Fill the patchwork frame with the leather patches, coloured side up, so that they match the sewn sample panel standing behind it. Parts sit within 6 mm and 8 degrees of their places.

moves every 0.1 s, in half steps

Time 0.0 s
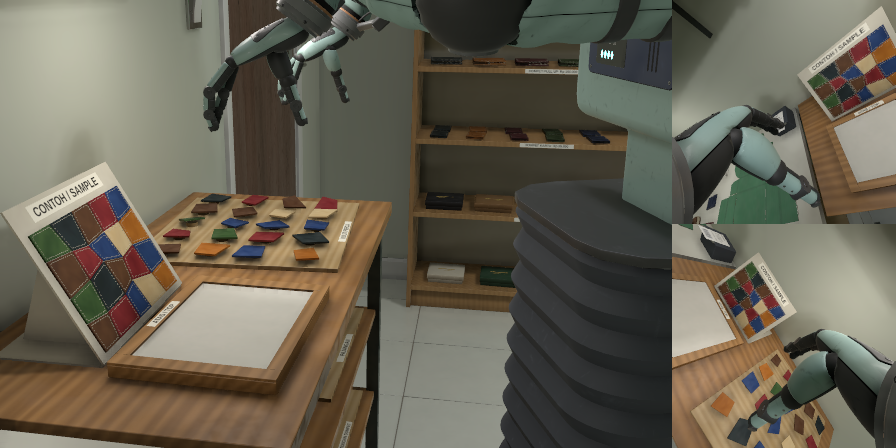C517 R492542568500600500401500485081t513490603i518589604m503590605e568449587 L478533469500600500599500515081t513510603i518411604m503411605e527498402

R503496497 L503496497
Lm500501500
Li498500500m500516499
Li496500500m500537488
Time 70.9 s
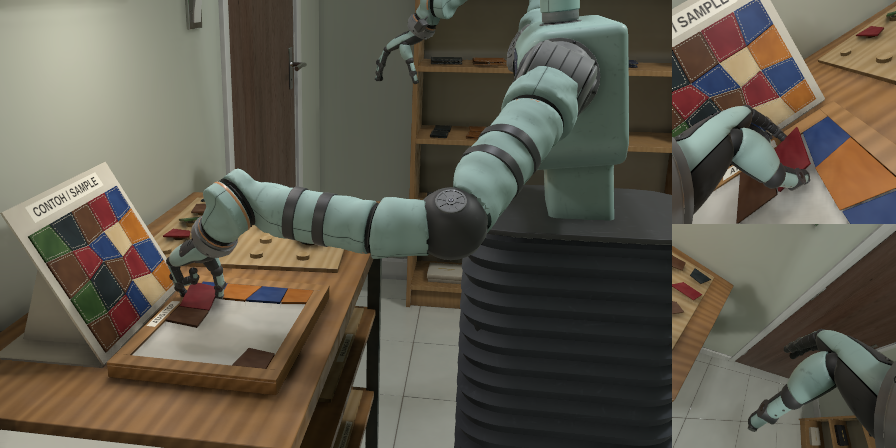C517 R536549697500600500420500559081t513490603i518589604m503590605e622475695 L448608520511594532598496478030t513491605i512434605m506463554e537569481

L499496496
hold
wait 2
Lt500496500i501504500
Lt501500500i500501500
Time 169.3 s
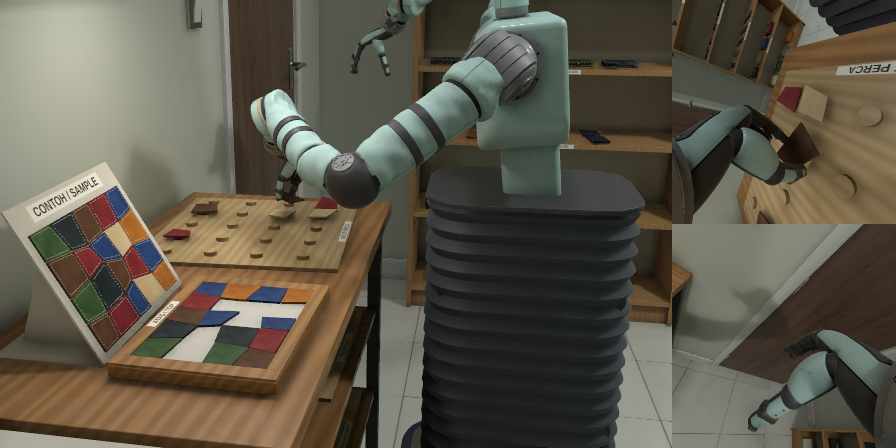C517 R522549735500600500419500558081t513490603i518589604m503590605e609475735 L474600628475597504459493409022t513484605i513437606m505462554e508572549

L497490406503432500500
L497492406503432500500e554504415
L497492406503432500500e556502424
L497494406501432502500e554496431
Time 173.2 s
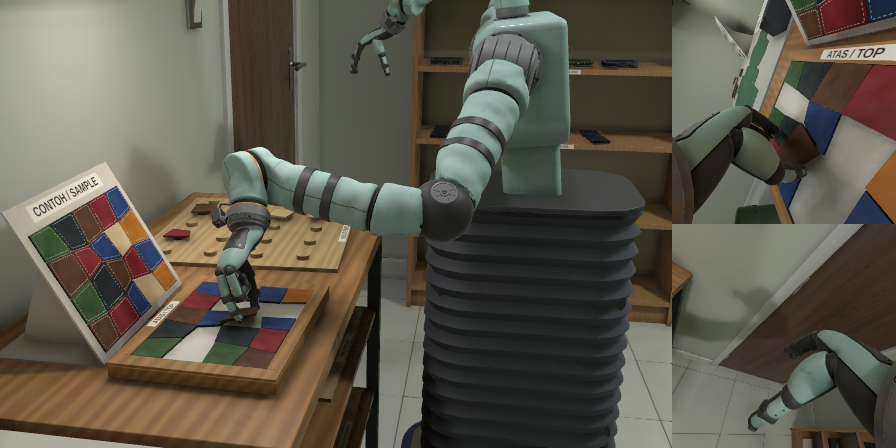C517 R522549735500600500419500558081t513490603i518589604m503590605e609475735 L469608502526596486536504593022t513484605i513438606m505462554e539574515

L509506505
L504506502
L499502498
L496498495
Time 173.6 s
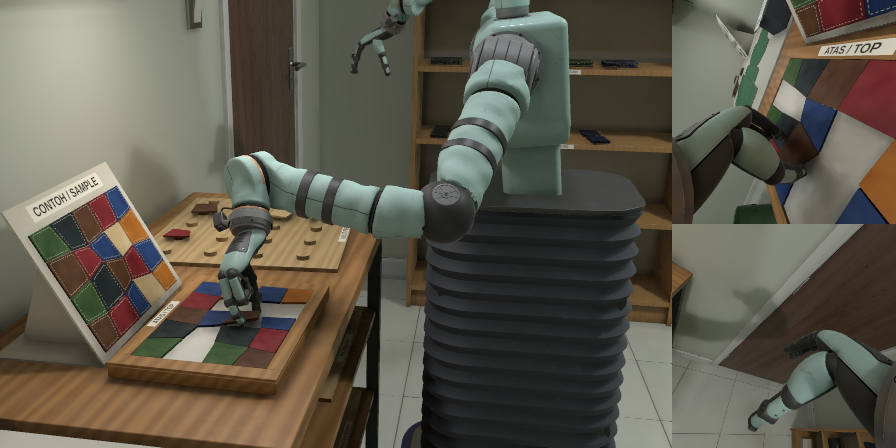C517 R522549735500600500419500558081t513490603i518589604m503590605e609475735 L469609502526596486535505593022t513484605i513438606m505462554e539575516

L497498497
L497498500
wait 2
Lt500494499i501506499
Lt500498500i500502500
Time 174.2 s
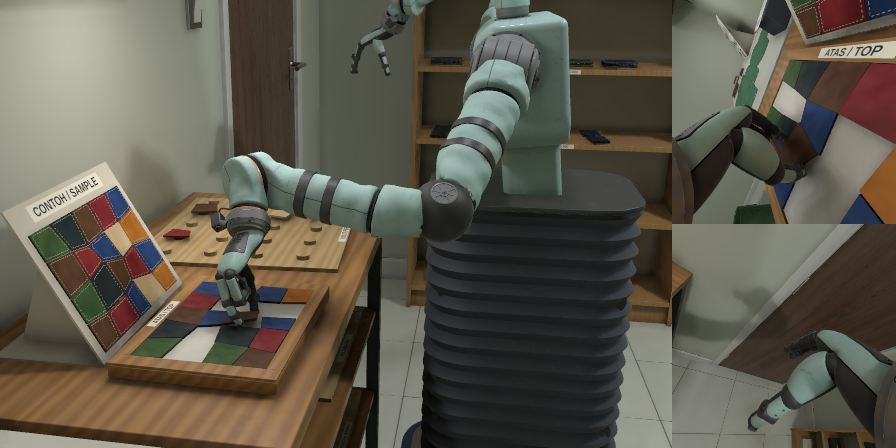C517 R522549735500600500419500558081t513490603i518589604m503590605e608475735 L468609502526596486535505593022t513484605i513437606m505462554e539575516

Lt500501500i500499500
Lt500501500i500499500
Lt500502500i500498500
Lt500502500i500497500
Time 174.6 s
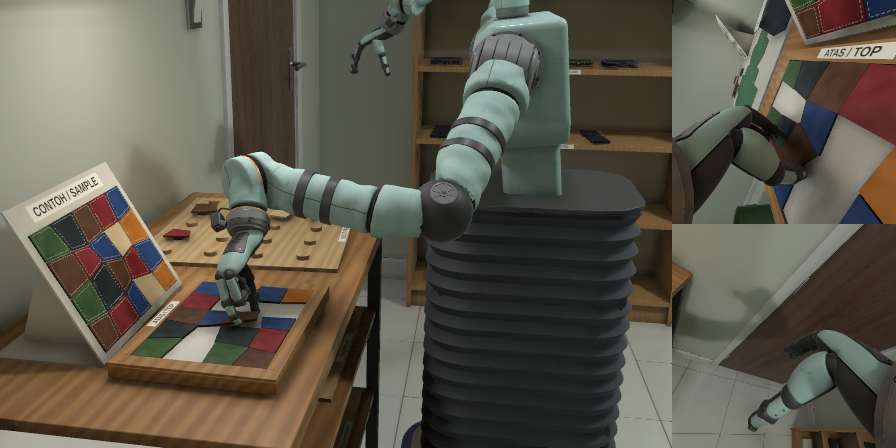C517 R522549735500600500419500558081t513490603i518589604m503590605e608475735 L468609502526596486535505593025t512487605i512436606m505462554e539575516

Lt501506500i501494500m500500501
Lt501510500i501488499m500501504
Lt500511500i501484499m500501506
L503496500i500489499m500501506
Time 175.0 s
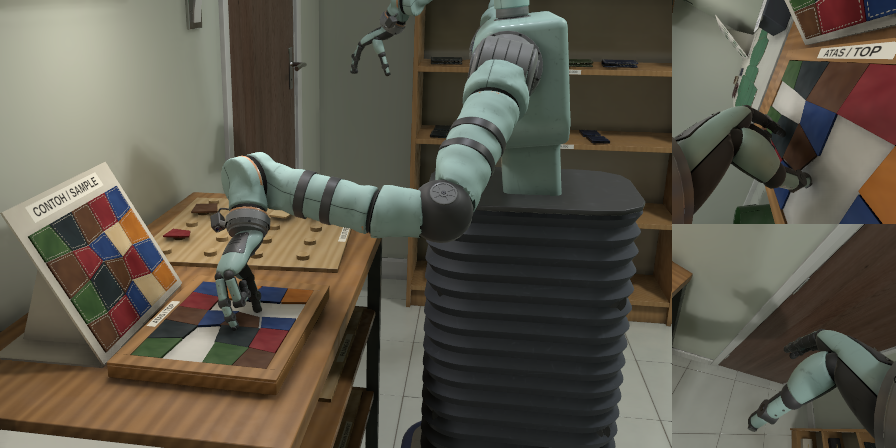C517 R522549735500600500419500558081t513490603i518589604m503590605e609475735 L468609502526596486535504593041t513496605i513422605m505463559e539575516

Li500497500
Li500502500m500500502
L501494502m500500501
L500482503m500500501e496494495
L498470510500504500500
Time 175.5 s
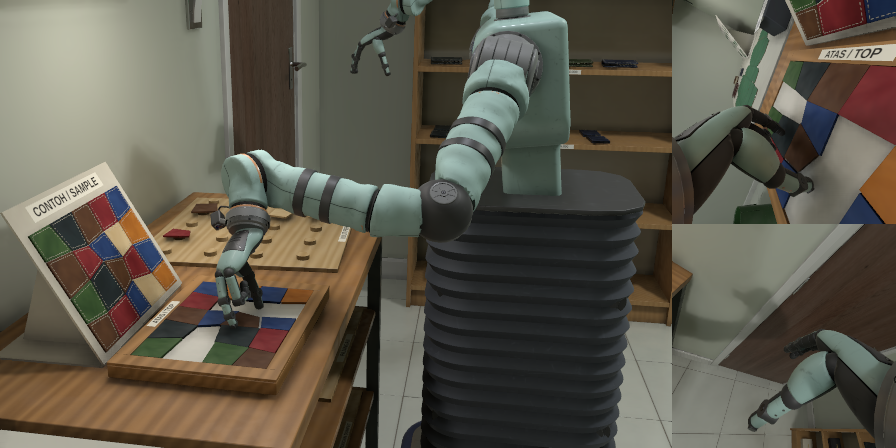C517 R522549735500600500419500558081t513490603i518589604m503590605e609475735 L468608502526596486535504593043t512499605i513422605m505464562e538574515

L488464536501514504500
L474462566502524506500
L465468586504530505500
L460476599505536506500
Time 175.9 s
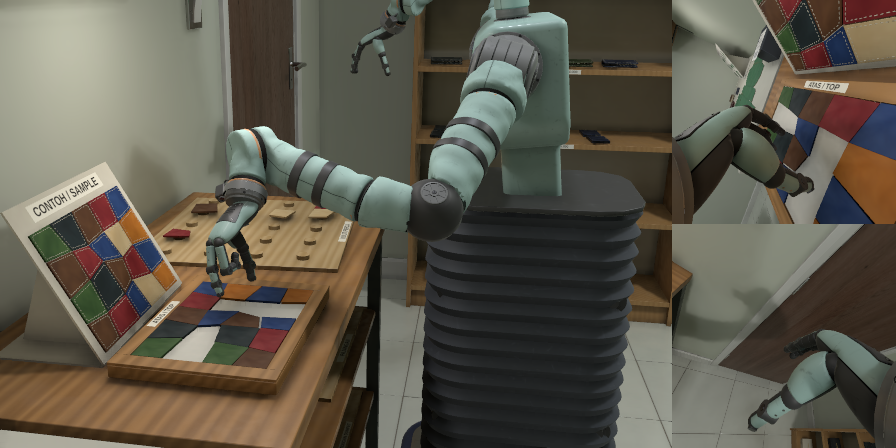C517 R522549735500600500419500558081t513490603i518589604m503590605e609475734 L462601515520597484550504586043t512499605i513422605m505464562e534575518

L457482604508538506500
L458488606508538506500e464494525
L458490603508538506500
L457492604509538505500
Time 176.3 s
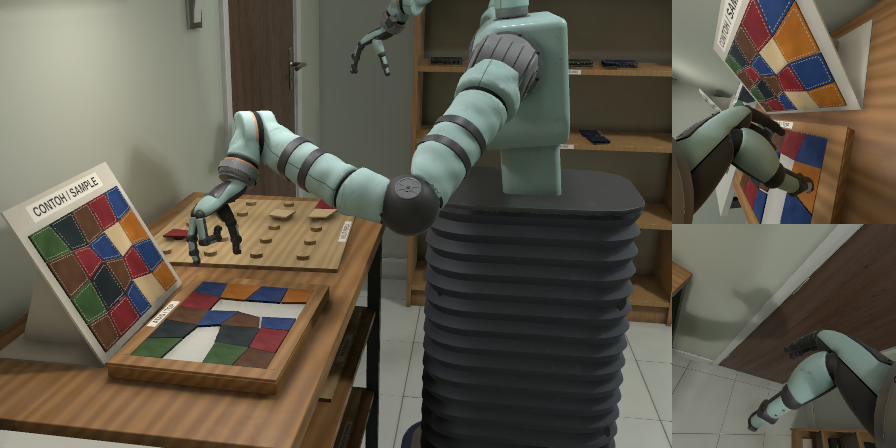C517 R522549735500600500419500558081t513490603i518589604m503590605e609475735 L452598538511598484573503568043t512499605i513422605m505464562e527575524

L457494604509540505500
L457496604509540505500
L457498604511538504500
L457500604510538502500
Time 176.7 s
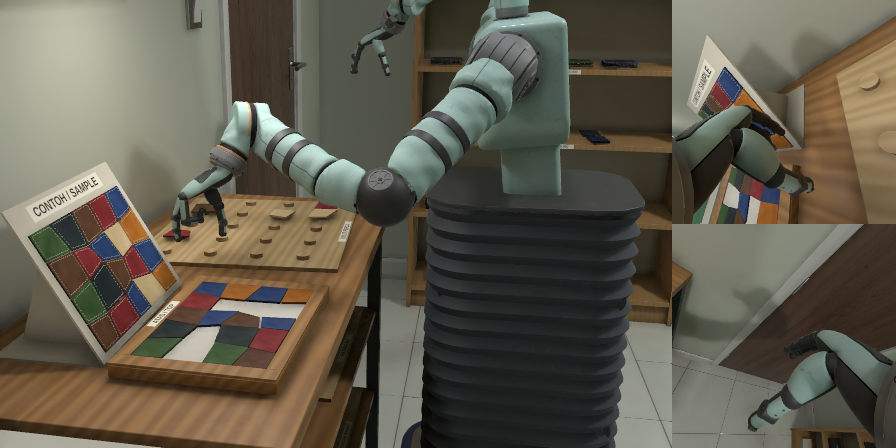C517 R522549735500600500419500558081t513490603i518589604m503590605e609475735 L442598562504599488590502544043t512499605i513422605m505464562e518574532

L457502604510540502500
L455504603513540503500
L456508600511538501500
L457512598511538501500
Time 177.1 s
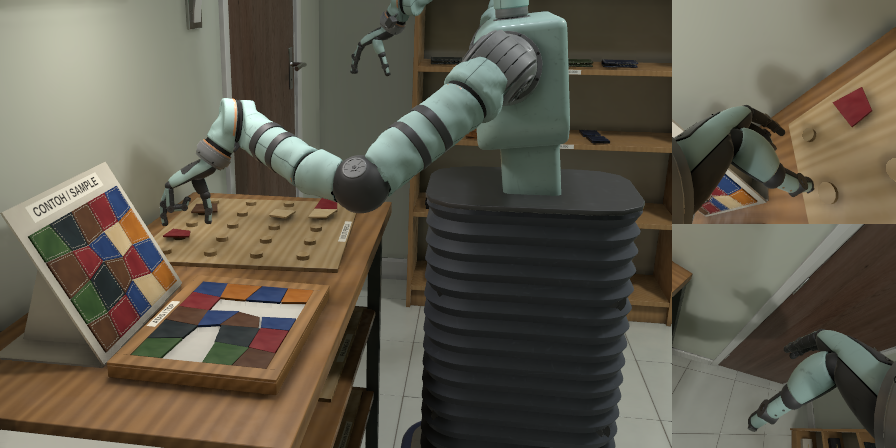C517 R522549735500600500419500558081t513490603i518589604m503590605e609475734 L431599585501600494599500516043t512499605i513422605m505464562e510571544

L463514586508534501500
L470516567507526502500
L482516544506518501500
L491514523506510501500
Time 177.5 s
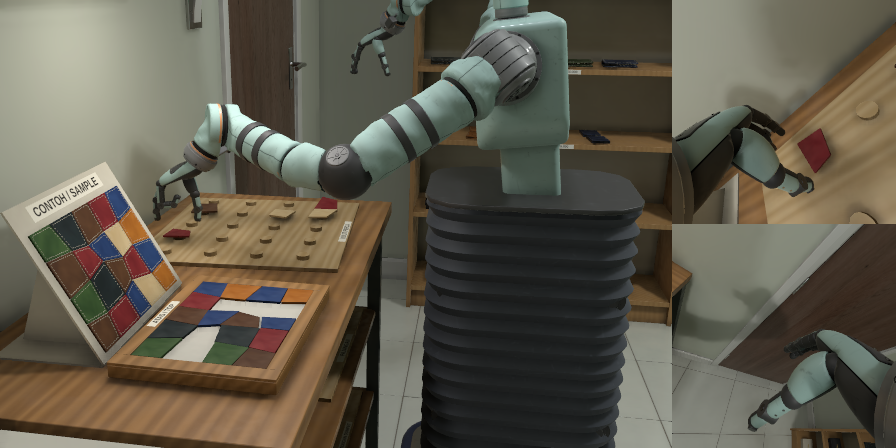C517 R522549735500600500419500558081t513490603i518589604m503590605e609475734 L424603601501600499600499495043t512499605i513422605m505464562e505569553

L495510509
L500506503501502502500
L502502499
L502500499500500500500
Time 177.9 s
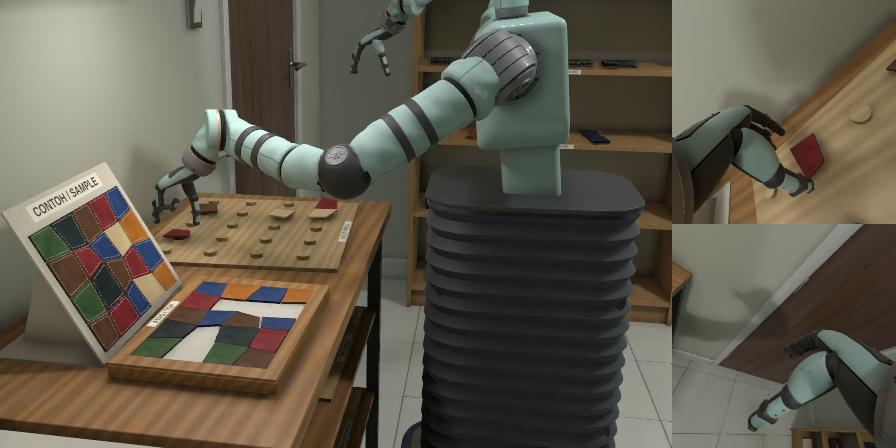C517 R522549735500600500419500558081t513490603i518589604m503590605e609475734 L423605603500600500600500493043t512499605i513422605m505464562e505570554

hold
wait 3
L503496497
L502496496
hold
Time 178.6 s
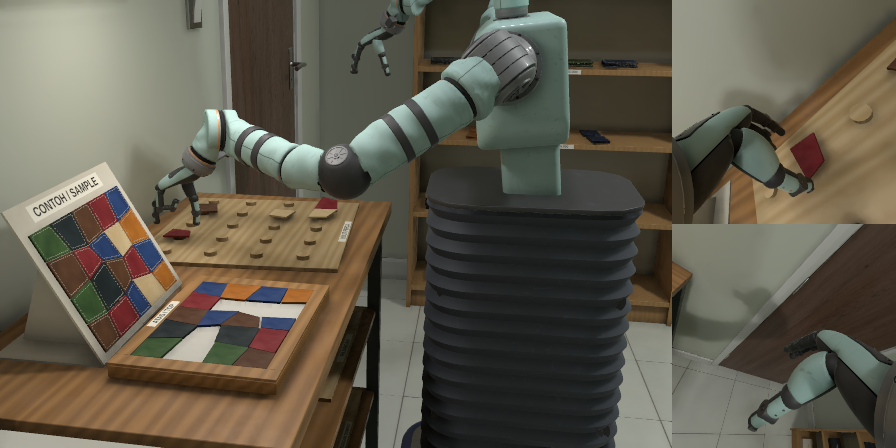C517 R522549735500600500419500558081t513490603i518589604m503590605e609475734 L423605602500600500600500493043t512499605i513422605m505464562e505570554

hold
hold
L504510507t500497500i499507500
L506524516
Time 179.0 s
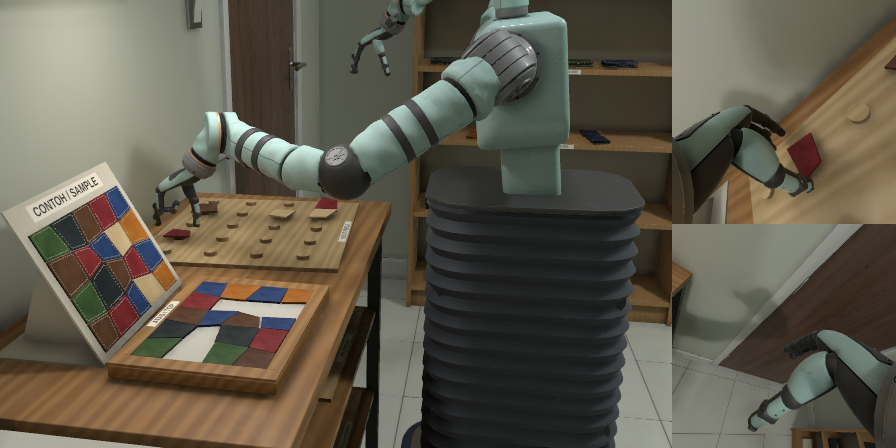C517 R522549735500600500419500558081t513490603i518589604m503590605e609475734 L424607604500600500600500493041t512498605i513425605m505464562e505570555

L506526513t500497500i500506500
L505518509t500497500i500506500
L504510505t500497500i500506500
L502504499t500497500i500506500
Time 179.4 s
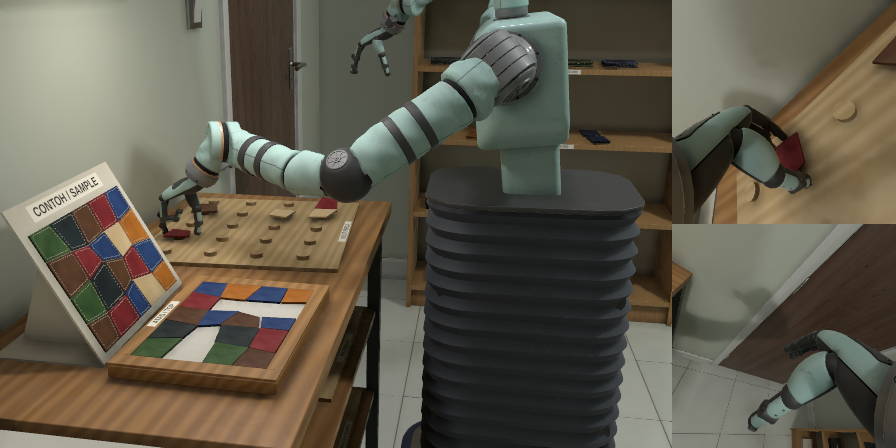C517 R522549735500600500419500558081t513490603i518589604m503590605e609475734 L424612606500600500600500493033t512494605i512433605m505464562e505572557

L502500499t500497500i500505500
L502498499t500497500i500505500
Lt500497500i500504500
Lt500496500i500505500
Lt501500500i501500500
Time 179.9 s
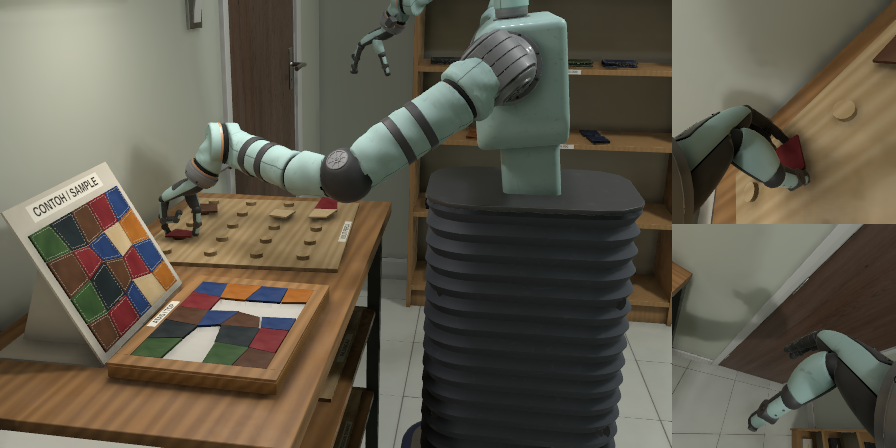C517 R522549735500600500419500558081t513490603i518589604m503590605e609475734 L424612606500600500600500493028t512491605i512438605m505464562e505572557

Lt501496500i501504500m500500499
L502494499500498500500t501493499i501506499m500500497
L503480497e493490495
L505466491501496502500t500492500i500507499m500500497
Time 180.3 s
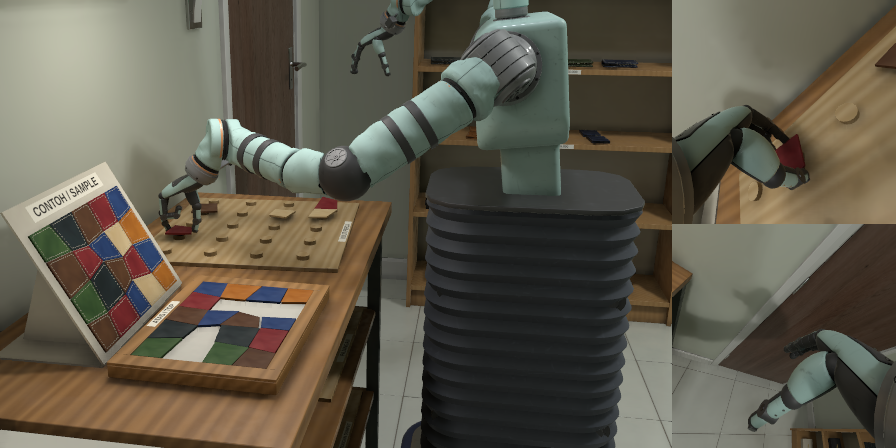C517 R522549735500600500419500558081t513490603i518589604m503590605e609475734 L424609605500600500600500494026t513490604i513439605m505464560e505571556

L511460460506486501500i500508499m500500497
L518456425508472501500t500493500
L526462400511462501500m500500497
L532472385513456503500
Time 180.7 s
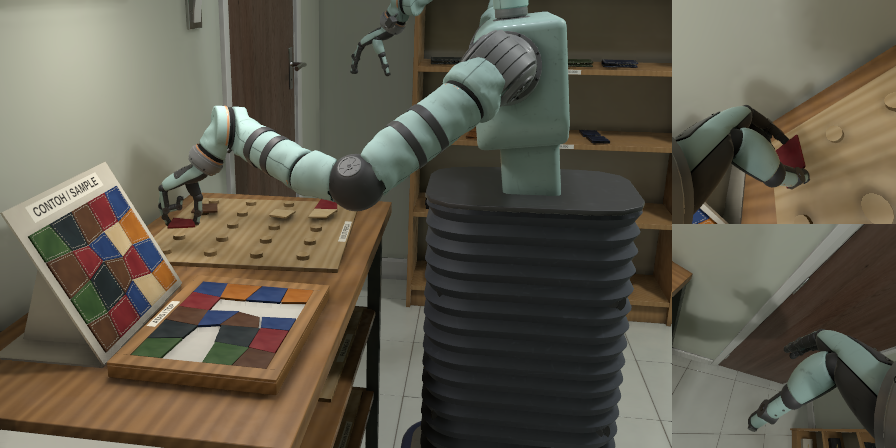C517 R522549735500600500419500558081t513490603i518589604m503590605e609475734 L428601588498600507599501517026t513490605i512439605m505463556e509572545

L532480379513454503500
L531484378513454503500t500492499m500499498
L531488378512452505500
L532492379511452507500e552502441
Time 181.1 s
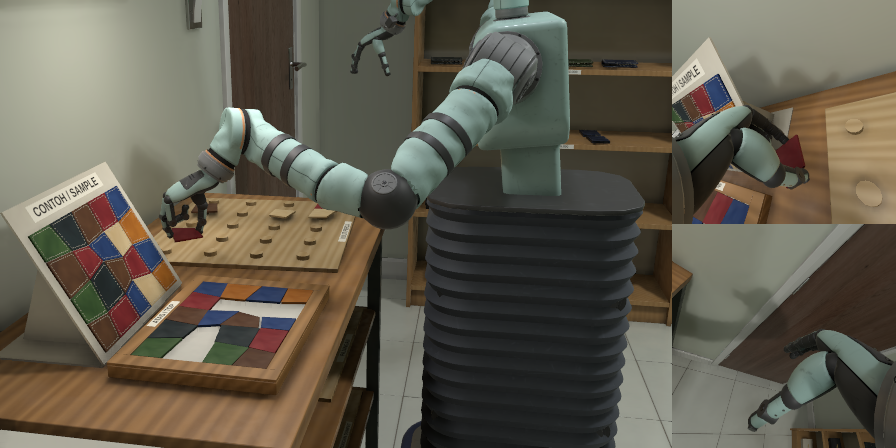C517 R522549735500600500419500558081t513490603i518589604m503590605e609475734 L435598561490598515586501551026t513490605i512439605m505463554e520575531

L534494378511452507500
L534496378509452508500
L533500381508454509500
L533502381508454509500
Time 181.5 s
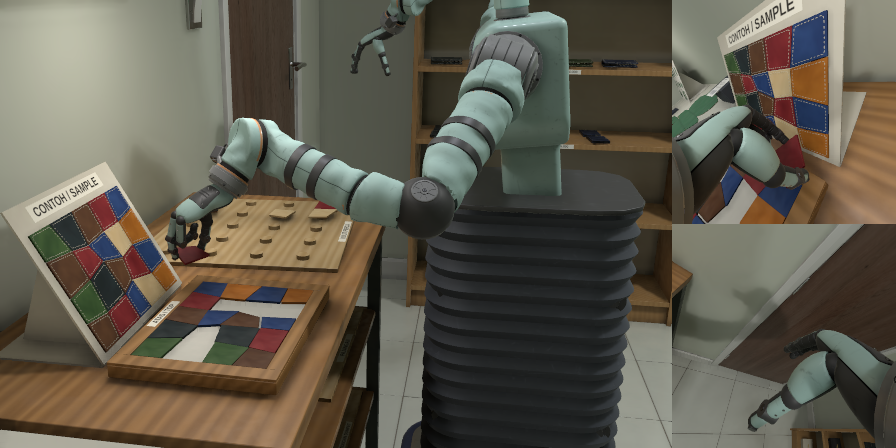C517 R522549735500600500419500558081t513490603i518589604m503590605e609475735 L442598535478596517563501578026t513490605i512439605m505462554e533575519

L533504381506452510500
L533506381505452512500
L533510381503452513500e542500478
L532514385503452513500e534498482
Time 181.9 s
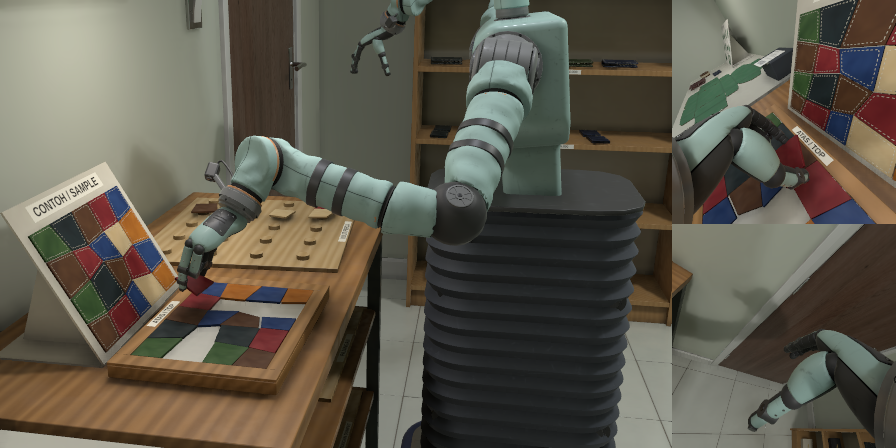C517 R522549735500600500419500558081t513490603i518589604m503590605e609475735 L448600508464592511531501595026t513490605i512439605m505462554e543575513

L529516400502458512500
L524520417501466510500
L518520441499476506500
L512520464500484503500t499493499
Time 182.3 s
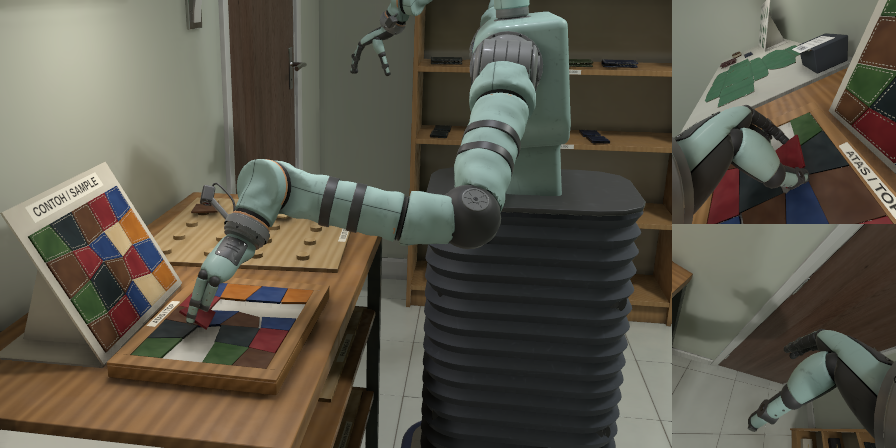C517 R522549735500600500419500558081t513490603i518589604m503590605e609475735 L452605492457590503509501600026t513490605i512439605m505462554e548576512

L507514484
L505508493498498501500
hold
hold
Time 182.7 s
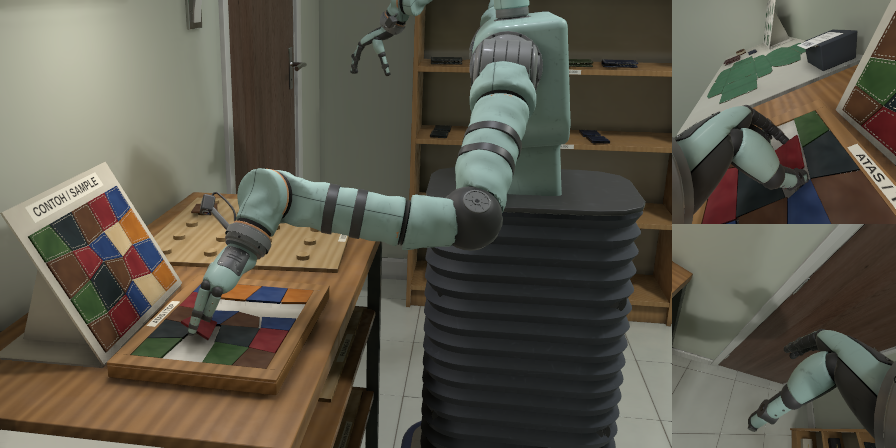C517 R522549735500600500419500558081t513490603i518589604m503590605e609475735 L453607490456590502507502600027t512490604i512439605m505462554e549577512

hold
hold
hold
L500496503
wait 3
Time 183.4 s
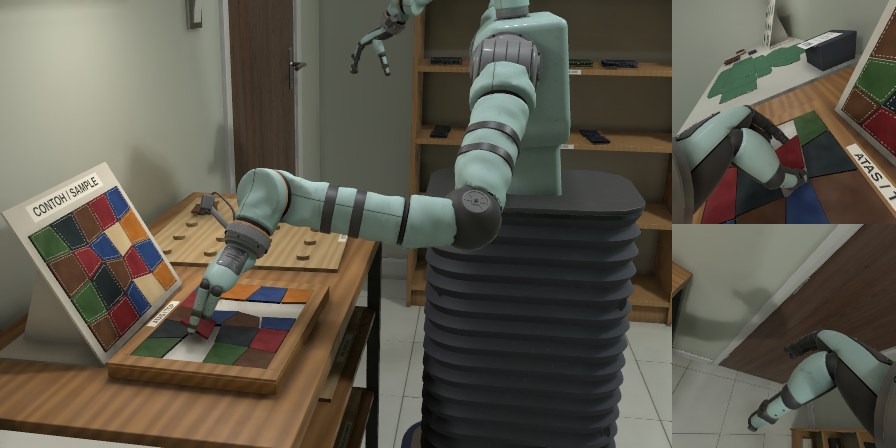C517 R522549735500600500419500558081t513490603i518589604m503590605e609475735 L453607490456590502507502600027t512490604i512439605m505462554e548577512

L506500501499494498500
L508502501499490496500
L507504502
L504504502
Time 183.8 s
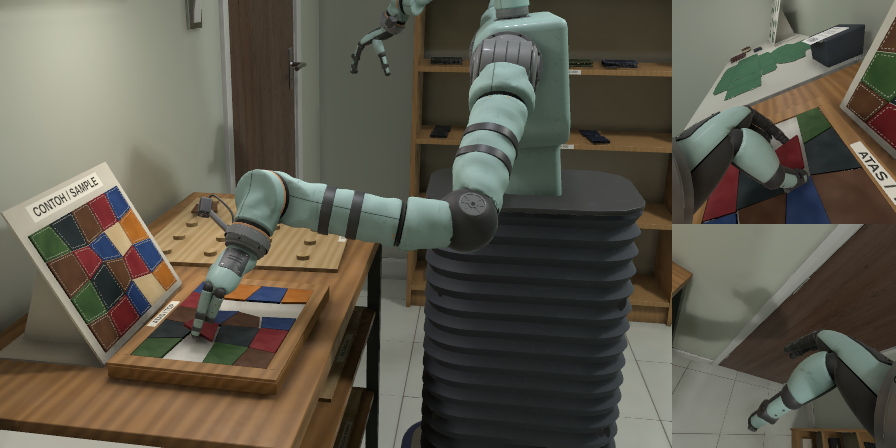C517 R522549735500600500419500558081t513490603i518589604m503590605e609475735 L454608491458591499502502600027t512490604i512439605m505462554e547578514

L504502502
L507500505
L507498505
L505496503
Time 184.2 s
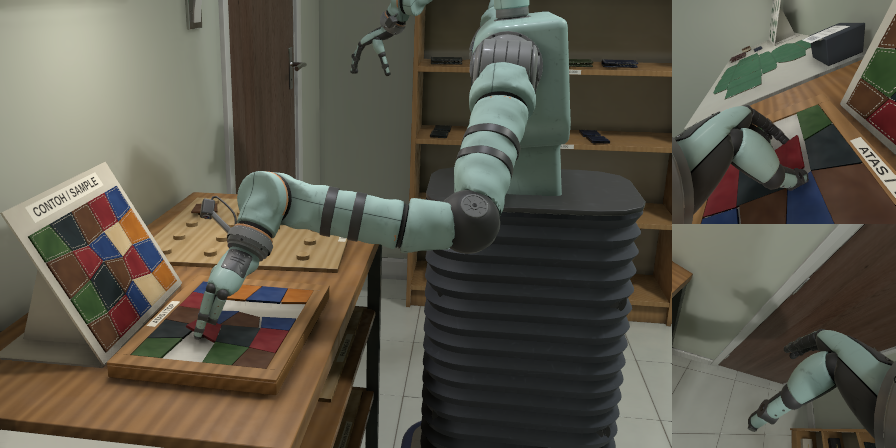C517 R522549735500600500419500558081t513490603i518589604m503590605e609475735 L454609491458591499502502600026t512490604i512439605m505462554e548578514

L504496502t501493500
hold
hold
Lt501496500i501504499
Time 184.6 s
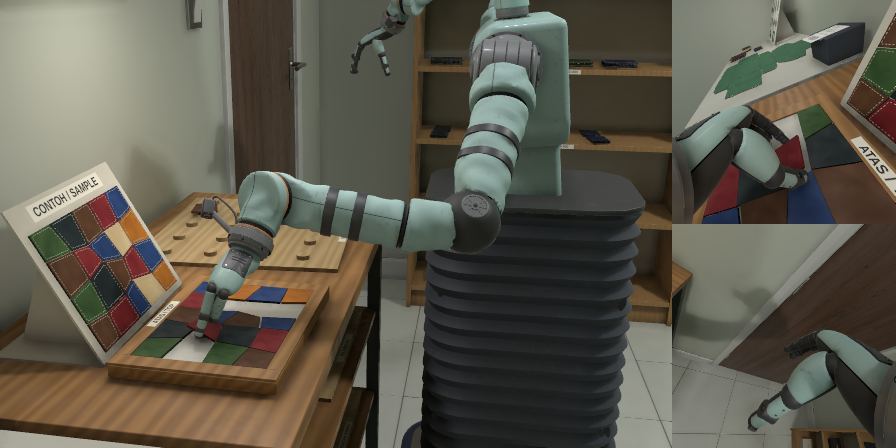C517 R522549735500600500419500558081t513490603i518589604m503590605e609475735 L455609491458591499503502600027t512490604i512439605m505462554e548578514

Lt500500499i500499500
Lt500501500
Lt500502500i500498500
Lt500502500i500498500
